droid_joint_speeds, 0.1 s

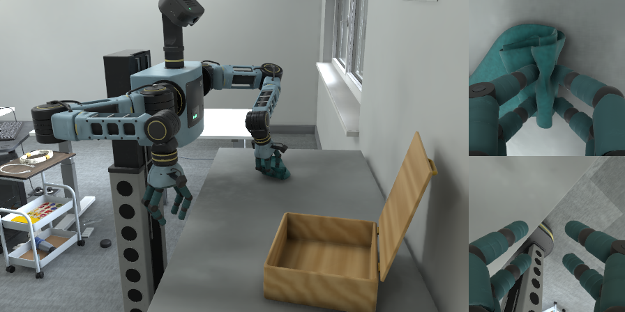R joints 92 143 -89 141 -89 93 -48, 171 -467 141, 0 0 -100, -70 -71 0, 33, tips 19 -25 131, 19 25 131, -19 24 131, -19 -24 131. L joints 88 35 -112 128 -113 95 -17, 343 159 35, 16 36 -92, -37 -84 -39, 8, tips 19 11 131, 19 -14 131, -19 -15 131, -19 14 131. Torso joints 664. Base. Camera 530 -1436 639, -19 93 -32, 98 19 -1

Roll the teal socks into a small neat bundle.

[0.00, 0.00, 0.00, 0.00, 0.00, 0.00, 0.00, 0.70, 0.000, 0.000, 0.000, 0.000, 0.000, 0.000, 0.000, 0.000, 0.000, 0.000, 0.000, 0.000, 0.13, 0.69, 0.29, 0.18, 0.41, -0.20, -0.11, 1.00, 0.000, -0.016, 0.002, 0.000, 0.021, 0.007, 0.000, 0.000, 0.000, 0.000, -0.020, 0.001, 0.000, 0.000, 0.000, 0.00]
